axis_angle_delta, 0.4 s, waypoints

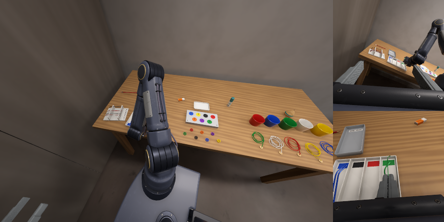R 257 -461 55, 6 -78 -62, -100 -8 0, 0. L 427 87 229, 16 -99 -7, -93 -17 33, 110. Camera -3 -72 725, 21 -60 -78, -94 -33 0

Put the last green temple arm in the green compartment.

right position: -0.4 0.0 -1.1; rotation: 0.03 0.06 -1.00 1.0; gripper: 0.0
left position: 0.0 0.0 0.0; rotation: -0.49 -0.85 -0.21 0.1
